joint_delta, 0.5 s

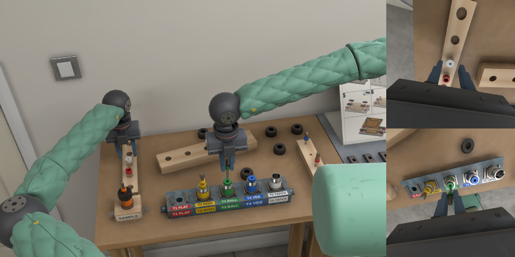R joints 110 29 -110 112 -78 74 -90, 683 -6 154, 0 -1 -100, -20 -98 1, 15. L joints 87 36 -91 74 -92 86 -153, 954 249 66, 0 0 -100, -20 -98 0, 38. Torso joints 616. Base. Camera -167 324 1041, 75 -21 -63, -32 -95 -7

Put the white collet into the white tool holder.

R487498493500484491504486 L490497497494497494497462 B500500500
